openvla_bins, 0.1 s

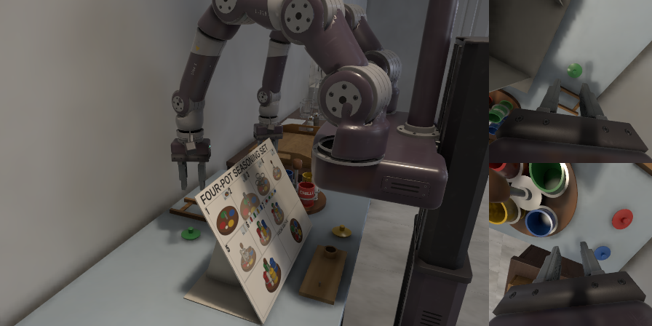R 83 -21 1294, 0 93 36, -98 8 -20, 38. L -137 57 958, 0 93 36, -100 -1 4, 38. Base. Camera 582, 1 -93 -37

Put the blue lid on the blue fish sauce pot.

113 127 138 128 128 128 104 125 143 137 127 128 128 103 128 128 128
